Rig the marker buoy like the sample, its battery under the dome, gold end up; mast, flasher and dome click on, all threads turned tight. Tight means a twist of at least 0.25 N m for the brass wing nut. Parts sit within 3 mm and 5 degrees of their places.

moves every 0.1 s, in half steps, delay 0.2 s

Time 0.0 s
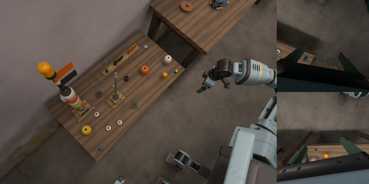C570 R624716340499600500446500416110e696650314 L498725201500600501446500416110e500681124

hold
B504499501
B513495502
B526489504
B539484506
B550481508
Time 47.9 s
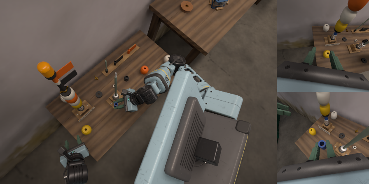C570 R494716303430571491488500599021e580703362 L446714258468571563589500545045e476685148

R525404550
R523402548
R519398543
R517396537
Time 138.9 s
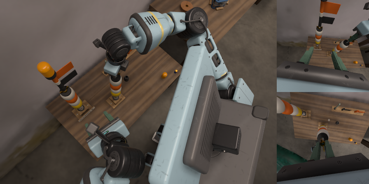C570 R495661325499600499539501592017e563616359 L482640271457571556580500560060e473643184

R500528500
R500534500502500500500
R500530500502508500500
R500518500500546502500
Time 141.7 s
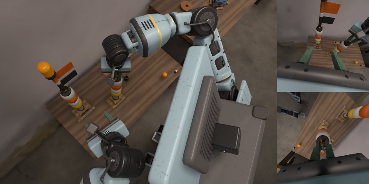C570 R495668325501600499400501502017e566606353 L482640271457571556580500560060e473643184

hold
hold
hold
R500498498500478500533e495520514
R500498498500432500500e483562539
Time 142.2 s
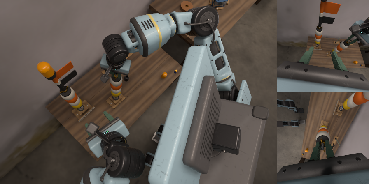C570 R495668325501600498403501522017e566606353 L482640271457571556580500560060e473643184

R500500500500394500500e481572541
R498502504500382500500
R500500500500380498500
R500498498500378498500e492520505
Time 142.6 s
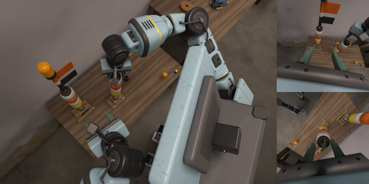C570 R495668325501600499405500468050e564615359 L482640271457571556580500560060e473643184

R500500500498392498500
R500500502498424498500
R500502500500450500500
R500500498500460500500
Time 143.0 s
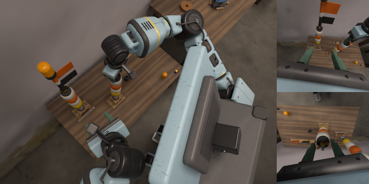C570 R495668325501600500458500409050e562621361 L482640271457571556580500560060e473643184

R500500500500460500500e498502500
R500500502500460500500
R500500500500448500500e500496498
R500500500500424498500
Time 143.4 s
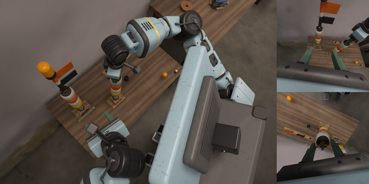C570 R495668325501600500488501401050e561622361 L482640271457571556580500560060e473643184

R500500500500402498500e496508502
R500502500500388498500
R500500500498382500500e498514506
R500500500498378498500
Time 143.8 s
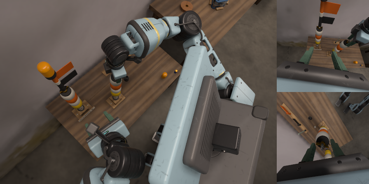C570 R495668325501600501547501412050e561623362 L482639271457571556580500560060e473643184

R498498500500390498460
R498500500500432500460
R500500500500476500468
hold
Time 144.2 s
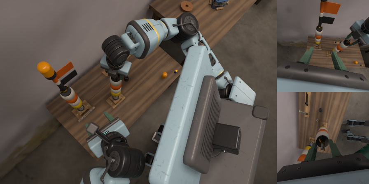C570 R495668325500600501596500473033e560627363 L482640271457571556580500560060e473643184

hold
hold
R500500500500512500500
R500500500500554500500e504486496
R500502500500598500500
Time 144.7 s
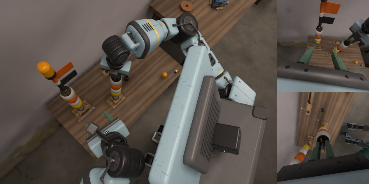C570 R495668325500600501597501477016e560628363 L482640271457571556580500560060e473643184

R500502500500618502500e504480494
R500502500502622502500
R500502500502622502500
R500502502502622502500e506478494
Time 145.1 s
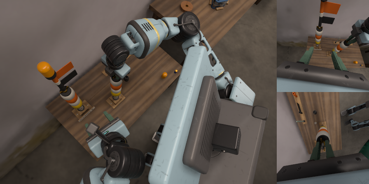C570 R495668325500600501568500426016e561625362 L482640271457571556580500560060e473643184

R500500500500464500500
hold
hold
hold
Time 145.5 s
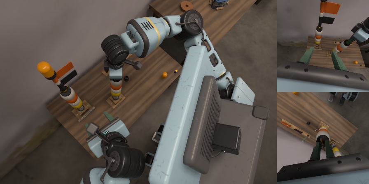C570 R495668325501600500515500401016e561622361 L482640271457571556580500560060e473643184

hold
R500500500500548500500
R500500500500598500500e504484494
R500500500500618500500
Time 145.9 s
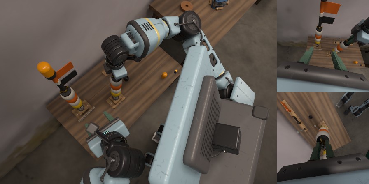C570 R495668325501600501544501410016e561624362 L482640271457571556580500560060e473643184

R500500500500620502500e506480494
R500502500502620502500
R500502500502620500500e509478493
R502502500502620500500
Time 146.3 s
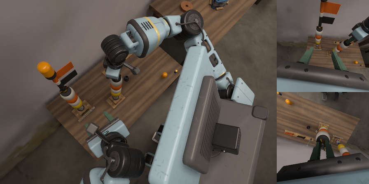C570 R495668325501600499467500406016e562620361 L482640271457571556580500560060e473643184

R500502500502620500500e509476491
R500502500502618500500
R500502500502610500500e507476488
R502502500500570500500
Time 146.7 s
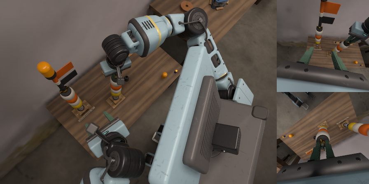C570 R495668325500600499406500465016e564616359 L482640271457571556580500560060e473643184

R500502500500520500533
R500502500500456498500e491528511
R500500500500404498500
R500500502498382498500
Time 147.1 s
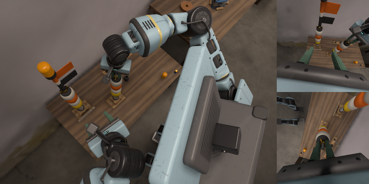C570 R495668325500600499401500516022e565613358 L482640271457571556580500560060e473643184

R500498500498378498500e491522507
R500500500498378498500
R500498500500380500500e494518506
R498500502500386500500e498512504
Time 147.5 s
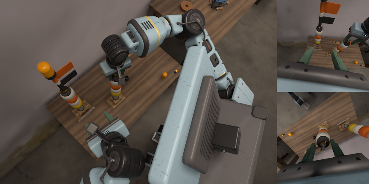C570 R495668325501600499413500451049e562620361 L482640271457571556580500560060e473643184

R500500500500390498500e498504500
R500500500500388498500
R500500500498384498500e496514504
R500500500498380498500
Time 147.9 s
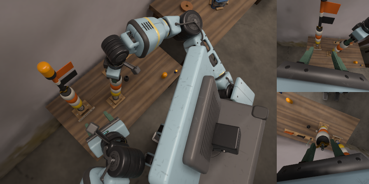C570 R495668325501600500490500400049e561622361 L482640271457571556580500560060e473643184

R498500500500378500500
R500500500500378500500e496514504
R500500500500380498460
R500500500500414498460
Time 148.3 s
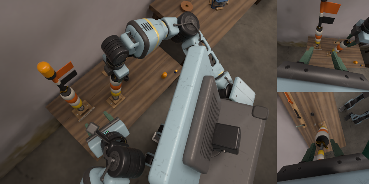C570 R495668325500600501570500429049e560627362 L482640271457571556580500560060e473643184

R500502500500462500460
R500500500500492500473
hold
hold
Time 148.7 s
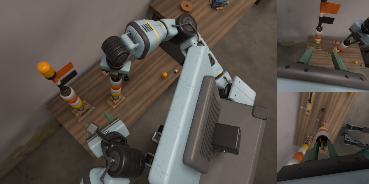C570 R495668325500600501598500482021e559629363 L482640271457571556580500560060e473643184

R500500500500502500500
R500500500500536500500e504490498
R500500500500584500500
R500500500500612502500
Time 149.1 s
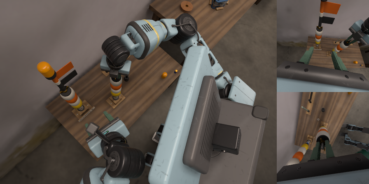C570 R495668325500600501598500479016e559629363 L482640271457571556580500560060e473643184

R500500500500620502500e506482496
R500500500500622502500
R500500500502622500500e506480494
R500500500502622500500
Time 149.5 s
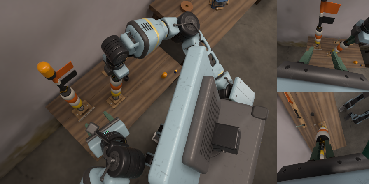C570 R495668325501600500552500415016e560626362 L482640271457571556580500560060e473643184

R500500500502622502500e506478494
R502500500502622502500
R502500502502622500500e508478495
R500500502502622500500
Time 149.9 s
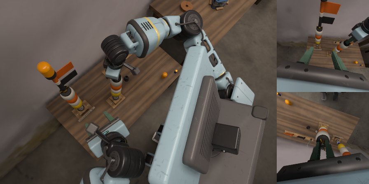C570 R495668325501600499466500406016e561622361 L482640271457571556580500560060e473643184

R500502500502622500500e507476490
R500500500502598500500
R500500500502566500500
R500502500500546500500
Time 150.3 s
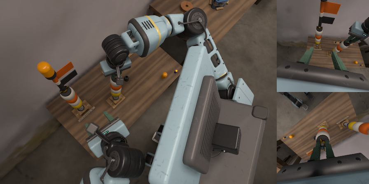C570 R495668325500600499406500467016e563617360 L482640271457571556580500560060e473643184

R500502500500540500500
R500502500500540500500e502488494
R500502500500540500500
R500502500500528500500
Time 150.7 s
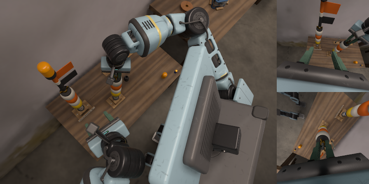C570 R495668325500600499400500501016e564616359 L482640271457571556580500560060e473643184

R500502500500512498500
hold
hold
R502500500500450500533e493526512
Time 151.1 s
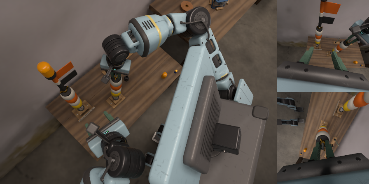C570 R495668325500600499402500518016e564614358 L482640271457571556580500560060e473643184

R502500500500400498500
R500500502500380498500
R498500500498378498500
R500500500498378498500e492520505
